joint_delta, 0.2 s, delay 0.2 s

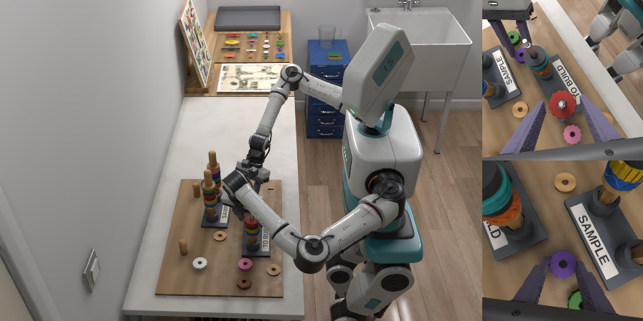R joints 107 29 -124 103 -87 40 16, 498 -57 26, 21 31 -93, 82 -57 0, 48. L joints 85 43 -71 91 -74 96 -62, 462 156 158, -15 -34 -93, -92 39 1, 63. Torso joints 361. Base. Camera 386 1319 1335, 7 -78 -62, -100 -6 -4

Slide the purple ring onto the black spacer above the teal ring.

R531504515510533525491490 L497509502492499504483500 T504 B500500500
